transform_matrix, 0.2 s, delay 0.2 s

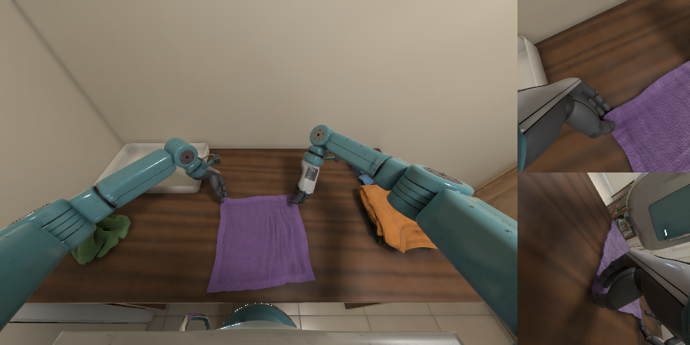R 503 -136 827, 12 30 -95, -97 24 -4, 24, tips 15 27 124, 21 66 125, 4 66 125. L 492 129 831, -50 -35 -79, -84 0 54, 23, tips 15 -28 124, 21 -66 125, 4 -66 125. Base. Head 0 49. Camera 149 0 1353, 66 0 -75, 0 -100 0
right matrix: -0.215 -0.970 0.116 0.503 -0.924 0.241 0.298 -0.136 -0.317 -0.043 -0.947 0.827; gripper: 0.024; thumb: 0.015 0.027 0.124; index: 0.021 0.066 0.125; middle: 0.004 0.066 0.125
left matrix: 0.190 -0.842 -0.504 0.492 -0.938 -0.004 -0.348 0.129 0.291 0.539 -0.791 0.831; gripper: 0.023; thumb: 0.015 -0.028 0.124; index: 0.021 -0.066 0.125; middle: 0.004 -0.066 0.125
base: 0.000 0.000 0.000
head: -0.001 0.849

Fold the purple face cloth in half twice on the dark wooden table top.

right matrix: -0.164 -0.952 0.258 0.517 -0.922 0.241 0.303 -0.136 -0.351 -0.188 -0.917 0.837; gripper: 0.041; thumb: 0.015 0.019 0.124; index: 0.021 0.075 0.125; middle: 0.004 0.076 0.125
left matrix: 0.141 -0.918 -0.372 0.509 -0.938 -0.003 -0.348 0.129 0.318 0.398 -0.861 0.836; gripper: 0.033; thumb: 0.015 -0.023 0.124; index: 0.021 -0.071 0.125; middle: 0.004 -0.071 0.125
head: 0.001 0.850
